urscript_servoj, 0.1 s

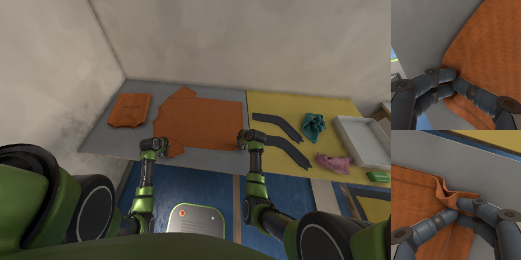R joints 4 7 90 17 -61 152, 575 -227 16, -1 -1 -100, -94 -35 1, 0, tips 0 -7 139, 12 9 143, -12 8 142. L joints 11 -11 109 21 -65 146, 452 258 16, -1 1 -100, 94 -34 -1, 0, tips 0 5 139, 12 -8 142, -12 -9 142. Torso joints 660. Base. Head 8 56. Camera 103 10 854, 55 8 -83, 14 -99 0
servoj([0.0660, 0.1301, 1.5666, 0.2963, -1.0706, 2.6572]) # right
rq_move(255) # right
set_thumb([0.000, -0.007, 0.139]) # right
set_index([0.012, 0.009, 0.143]) # right
set_middle([-0.012, 0.008, 0.142]) # right
servoj([0.1924, -0.1842, 1.9063, 0.3653, -1.1364, 2.5468]) # left
rq_move(255) # left
set_thumb([0.000, 0.005, 0.139]) # left
set_index([0.012, -0.008, 0.142]) # left
set_middle([-0.012, -0.009, 0.142]) # left
set_torso([0.660])
set_base([0.000, 0.000, 0.0000])
set_head([0.1405, 0.9779])

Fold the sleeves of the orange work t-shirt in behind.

servoj([0.0660, 0.1311, 1.5642, 0.2964, -1.0696, 2.6568]) # right
rq_move(195) # right
set_thumb([0.000, -0.025, 0.146]) # right
set_index([0.012, 0.023, 0.147]) # right
set_middle([-0.012, 0.024, 0.146]) # right
servoj([0.1915, -0.1829, 1.9051, 0.3645, -1.1366, 2.5478]) # left
rq_move(195) # left
set_thumb([0.000, 0.024, 0.146]) # left
set_index([0.012, -0.023, 0.146]) # left
set_middle([-0.012, -0.023, 0.147]) # left
set_base([0.000, 0.000, 0.0001])
